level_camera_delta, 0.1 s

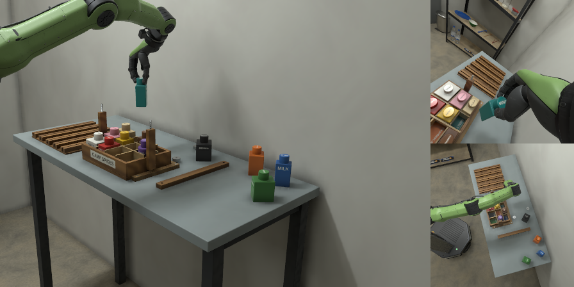R -243 296 1550, 3 100 -2, -73 4 68, 23, tips 15 27 124, 24 64 125, 7 65 126, -10 43 55. Base. Camera 557, 1 32 95, 100 -4 0

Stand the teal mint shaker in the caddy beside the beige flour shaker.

R499500489500487500486t501512497i499495499m500494498r500500500 B500500500
